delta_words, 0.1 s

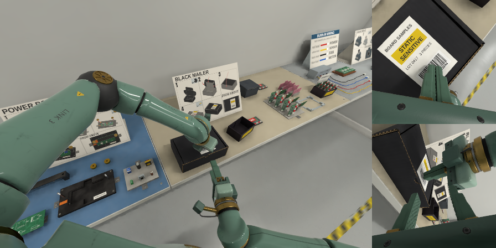R 101 503 257, -12 17 98, -7 -98 16, 50. L 89 542 388, 26 91 33, 80 -1 -60, 0. Base. Camera 634, 0 72 70, 100 0 0

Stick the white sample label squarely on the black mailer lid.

R right 0 L left 1 down 5 near 1 tipaway 0 open 5 B500500500
